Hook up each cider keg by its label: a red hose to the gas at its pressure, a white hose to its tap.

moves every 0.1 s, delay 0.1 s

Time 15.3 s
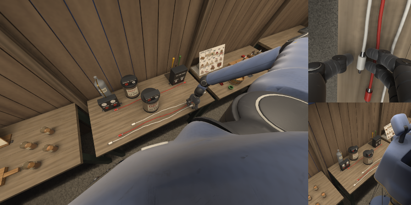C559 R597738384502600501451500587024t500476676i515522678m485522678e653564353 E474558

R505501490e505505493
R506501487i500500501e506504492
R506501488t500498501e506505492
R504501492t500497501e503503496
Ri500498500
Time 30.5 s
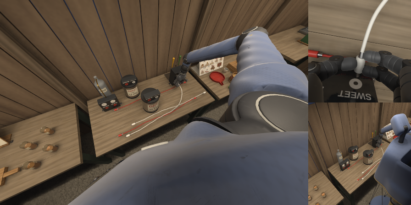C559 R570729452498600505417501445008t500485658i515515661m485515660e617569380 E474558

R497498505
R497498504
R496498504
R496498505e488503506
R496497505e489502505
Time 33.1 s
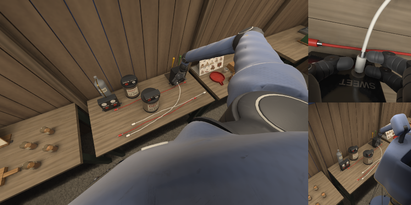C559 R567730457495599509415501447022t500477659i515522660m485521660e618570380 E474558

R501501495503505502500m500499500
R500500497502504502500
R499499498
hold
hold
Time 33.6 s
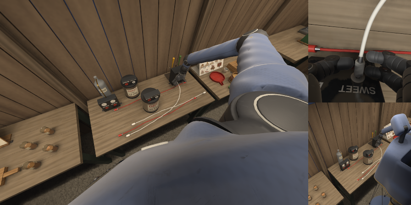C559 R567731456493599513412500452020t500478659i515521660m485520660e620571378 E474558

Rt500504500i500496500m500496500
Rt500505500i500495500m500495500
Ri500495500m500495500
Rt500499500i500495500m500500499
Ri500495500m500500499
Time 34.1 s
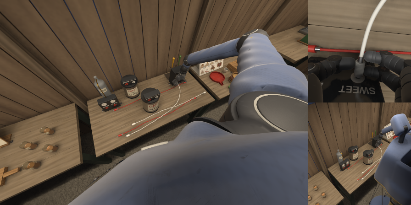C559 R567731456493599513412500452013t500481659i515516660m485518661e620571378 E474558

Rt500503498i500497499m500496498
Rt500513493i500491495m500488495
Rt500522487i500485490m500481491
Rt500523485i500482489m500480489
hold
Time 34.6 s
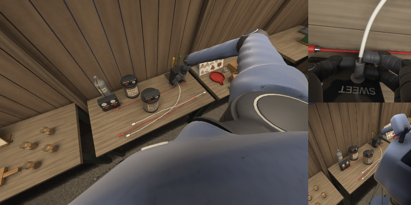C559 R567731456493599513412500452009t500483658i515514659m485516659e620571378 E474558

hold
hold
R500497499498500499500
R500496499496500497500
R499496499494500497500
R499496499494500497500
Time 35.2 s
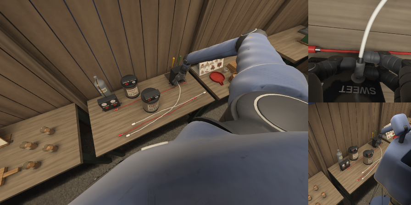C559 R567731456496599509412501452009t500484657i515514659m485516659e617571380 E474558

hold
hold
R500497499
hold
hold
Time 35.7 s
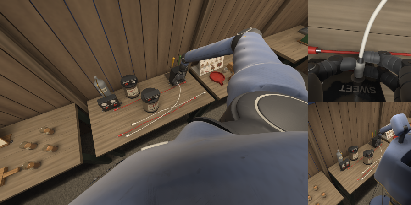C559 R568730456497600505412500452009t500484657i515514659m485516659e615571381 E474558

hold
hold
R500497499
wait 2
R500497499501499500500
R500498500502498501500
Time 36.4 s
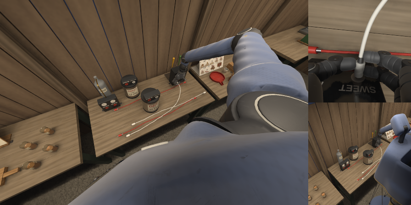C559 R568730456497600505412500452009t500484657i515513659m485516659e615571381 E474558

R496498508
R492497515
R494497509
R499497499e496499502
R501497497e498499501
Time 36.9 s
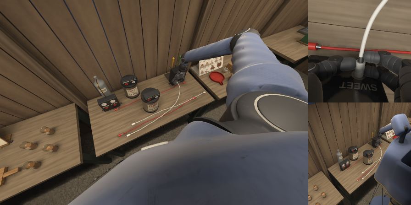C559 R567731458496600507413500451009t500484657i515514659m485516660e614571383 E474558

R501497498
hold
hold
R500497499
R500498499t500515491i500488493m500486493
Rt500501498i500501498m500498498
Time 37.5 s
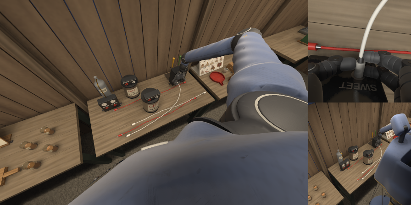C559 R567731457496600507413500451009t500484657i515514659m485516660e614571382 E474558

Rt500492502i500509501m500507501
Rt500490502i500511501m500508500
Rt500490502i500510501m500508500
R500498498t500495500i500505500m500504500
R500496497t500499499i500501500m500501500
R502488495
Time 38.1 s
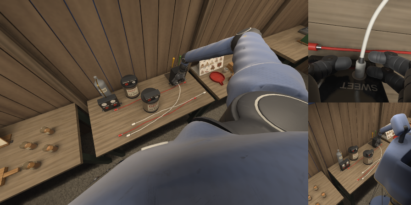C559 R567731457496600507413500451029t500473659i515525660m485525660e615571381 E474558

R504478491t500501500
R507465480
R509457469500499500500
R498455461500495500500e531475482
R484458455499492500500
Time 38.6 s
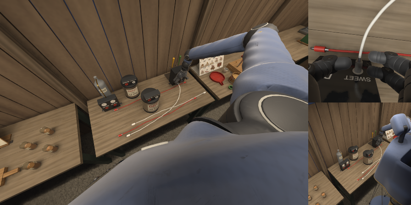C559 R570718450496600507413501450028t500474659i515525660m485525660e627563375 E474558

R469463455499489499500
R462467456499487499500
R458467457499487499500
R461467457498487500500e498489502
R461464457498487500500e497487503
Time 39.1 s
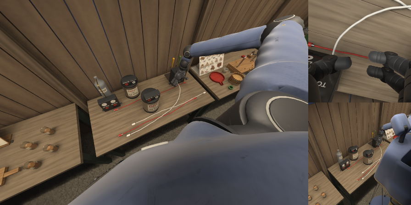C559 R556700428496600507424502435028t500474659i515525660m485525660e635555370 E474558

R461464457498487500500e494487506
R461464456499487500500
R461464456499487499500
R461464457499487499500
R460465457498487500500e483486512
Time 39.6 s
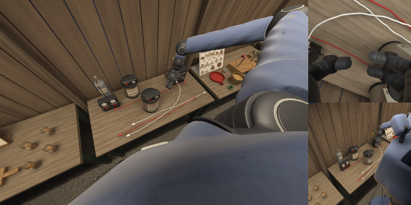C559 R534679404495600505443502418028t500474659i515525660m485525660e631547373 E474558

R459470455498487500500e478485515
R458476453499487499500
R456484451499487499500
R455489450499486499500e458495524
R456495449498486500500e452496524
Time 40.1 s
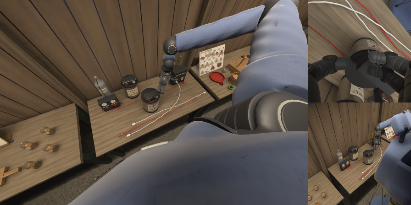C559 R515667383495600504462502408028t500474659i515525660m485525660e619542381 E474558

R456498448499487500500
R457502449499487500500
R458508449499487500500e440508521
R459516451499487500500
R460524454500487500500
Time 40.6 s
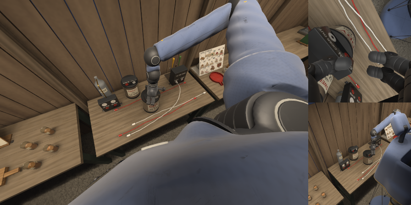C559 R491669354495600502488501401028t500474659i515525660m485525660e580543397 E474558

R462532459499487500500
R463538463499488500500e441534507
R463541466500488500500
R463541466500488500500
R462540465500488501500
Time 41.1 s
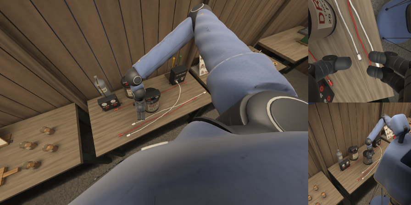C559 R471688334497600500511501401028t500474659i515525660m485525660e544561399 E474558

R462540464500488501500e448538492
R463539464500488501500e446535487
R463539464500487500500e447536484
R464536465500488500500
R467532467500489501500
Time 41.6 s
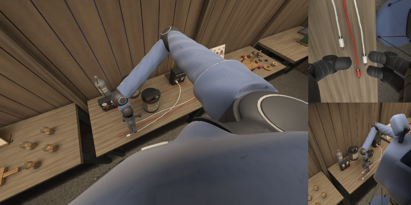C559 R452710316497600499533500406028t500474659i515525660m485525660e514581392 E474558

R475525474500492501500
R484516482501494501500
R492507491
hold
hold
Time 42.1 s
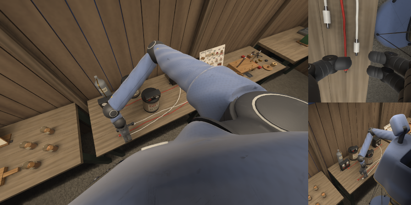C559 R443719306497600499544501410028t500474659i515525660m485525660e504589386 E474558

hold
hold
hold
R500500499
hold
hold
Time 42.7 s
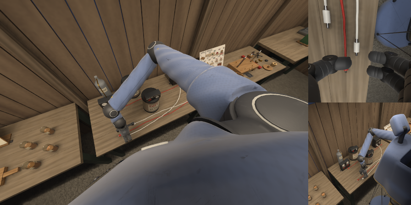C559 R443720307496600499544501410028t500474659i515525660m485525660e504589386 E474558

hold
Rt500512506i500489504m500489504
hold
Ri500489504m500489504
Rt500503503i500494504m500494504
Ri500499505m500498505
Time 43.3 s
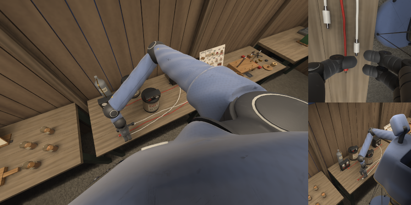C559 R443720307496600499544501410006t500485665i515514665m485514664e504589386 E474558

Rt500499502i500502505m500502505
Rt500499502i500505506m500504506
Rt500498503i500505506m500506506
Ri500506506m500506506
Rt500498502i500506505m500507505
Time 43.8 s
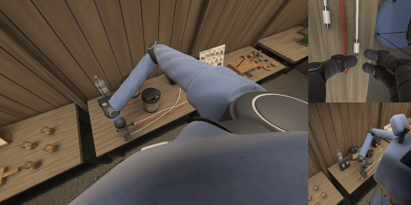C559 R443720307496600499544501410013t500484669i515519674m485519673e504589386 E474558

Rt500495504m500505504
Rt500491506i500503502
R500501499
R500509502500497499500
R501519505500495498500e503507499
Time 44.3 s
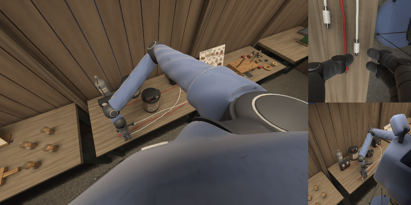C559 R443720307496600499544501410027t500475675i515524678m485525678e504589386 E474558

R502530506500495499500e503513496
R501535505500496499500
R501530502500497500500
R500520499
R502511495
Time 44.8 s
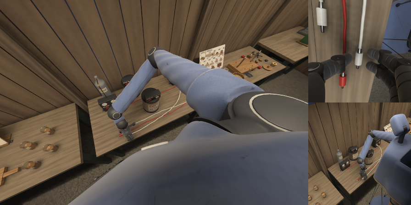C559 R444736310499600498551499414028t500474676i515524678m485525678e505598384 E474558

R504506491
R506501489
R507500487t500501501
R507500487i500502501
R506500488t500502501
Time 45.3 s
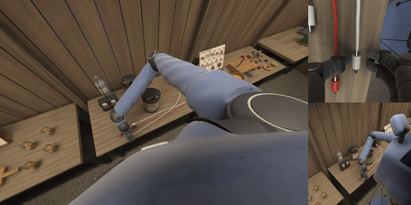C559 R446738305498600499551500414029t500473677i515524678m485525678e505601383 E474558

R504501491t500503501i500501500
Rt500503500
Rt500504499
Rt500504498i500499500
Rt500504497
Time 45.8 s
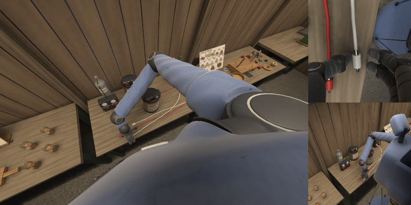C559 R448738303498600499551501414028t500474677i515525678m485525678e505602382 E474558

Rt500495498i500507500m500508500
R500500499500498499500t500484492i500512485m500512485
R499499501500495499500t500487487i500509482m500509482
R498501501500494500500t500494485i500505485m500504485
R498503502500493500500t500503489i500496493m500496493
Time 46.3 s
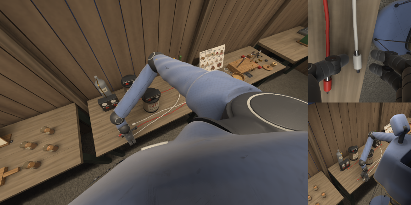C559 R447738303499600499555500416045t500464666i515532664m485532664e504601382 E474558

R498505501500494500500t500504495i500491498m500491498
R498505501500495500500t500503498i500494499m500494499
R499506499t500504500i500495500m500495500
R499507499t500506500e498501499
R500507499t500501499i500496499m500496499e499502499
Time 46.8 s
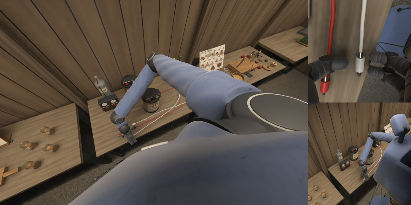C559 R447741304499600499561500421034t500469658i515526660m485526660e504602382 E474558

R500506500t500499500i500499500m500499500
R500504499t500502499i500497499m500497499
Rt500509497i500493498m500493497
Rt500513495i500490496m500489496
Rt500511496i500491497
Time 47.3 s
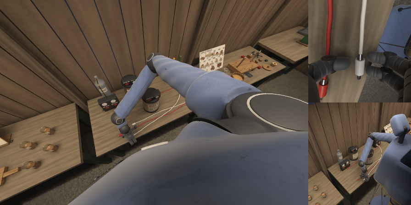C559 R447744304499600499561500421021t500477656i515520658m485520658e503603381 E474558

Rt500504500i500496500m500496500
Rt500499502i500500502m500499501
Rt500496503i500502503m500501502
Rt500502500i500498501m500497500
R500502499t500510496i500492498m500491497
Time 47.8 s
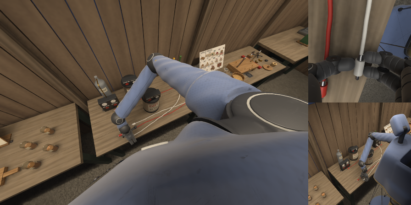C559 R447744304499600499561500421013t500480656i515516657m485517658e503603381 E474558

Rt500518490i500486493m500484492
Rt500520490i500484493m500483492
Ri500484493m500483492
hold
Ri500483493m500482492
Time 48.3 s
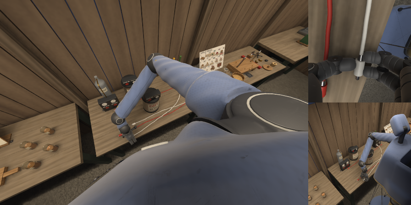C559 R447744304499600499561499421009t500483656i515514658m485515658e503603381 E474558

Rt500519489i500483492
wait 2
R499492499
R501480501
R510465506t500520489i500482491m500480490
R522458513
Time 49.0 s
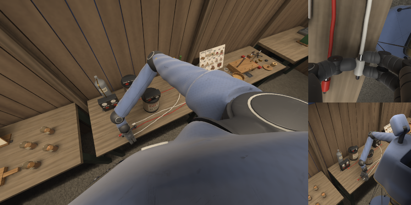C559 R448738305499600499561500421009t500483656i515514658m485515659e504600382 E474558

R535462522e537465523
R546472529t500521487i500481490m500480489e551468523
R552477533500500499500e561470522
R552479533e566473518
R552479533e570471515
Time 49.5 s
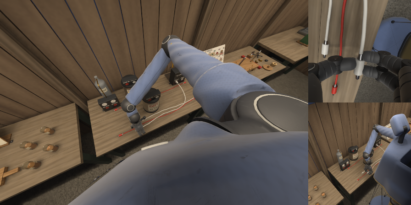C559 R472721320499600499561500421008t500483657i515513660m485515660e531582395 E474558

R552478533e573469511
R552479532e575470506
R552479531500503500500e580471500
R552479528500510499500e579473495
R553479527500516499500e579475488
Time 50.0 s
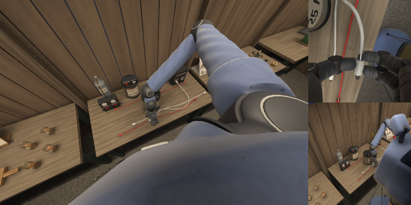C559 R499710337499600499556500417008t500483657i515513660m485515660e571566397 E474558

R551479529500520499500e581475483
R551479532501521499500e579474478
R545479539501522499500
R537479545500522499500
R527479552500522499500e559495470
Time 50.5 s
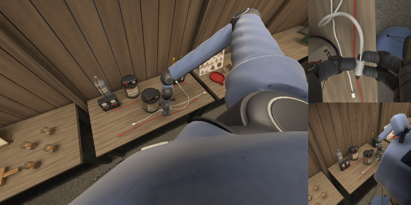C559 R523699357499600499521500402008t500483657i515513660m485515660e610553386 E474558

R519479558500521498500e551507473
R514479559500521498500
R509478561501521499500
R502479561501521499500
R496480561501521499500e492489505
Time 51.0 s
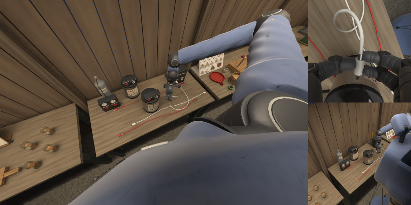C559 R530689389499600499482499402008t500483657i515513660m485515660e625552378 E474558

R484483559501522498500e477492515
R471488555501523499500e466496519
R457495547500523499500e454501526
R448500539500522499500e445504526
R442503527501522499500
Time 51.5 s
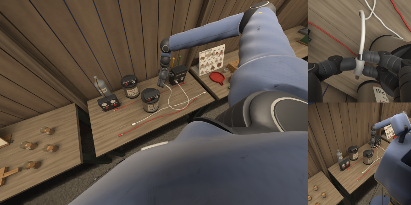C559 R517684414500600498448499415008t500483657i515513660m485515660e611549385 E474558

R438502517501523499500
R437501501501523500500
R436501487501522500500e446509515
R437502477501521500500e445504513
R439502474501520500500e448507510
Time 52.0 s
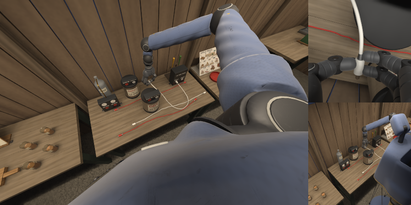C559 R482686416501600498416500446008t500483657i515513660m485515660e576554397 E474558

R442504472500513500500e452513507
R447503474500506500500e453511505
R459503480
R472501487
R486501493500500501500
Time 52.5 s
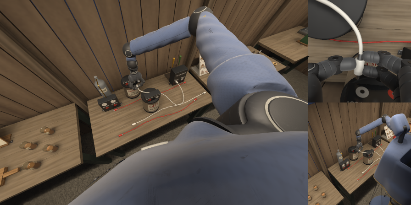C559 R458689405501600498410501457008t500483657i515513660m485515660e555558399 E474558

hold
hold
hold
R498497502
R497496505
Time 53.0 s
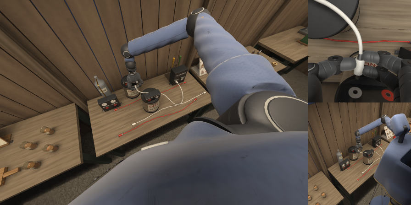C559 R457688405500600498410500457008t500483657i515513660m485515660e554558399 E474558

R496496506500500500500
R497497506
R497498507
R497498507
R497498506500499500500
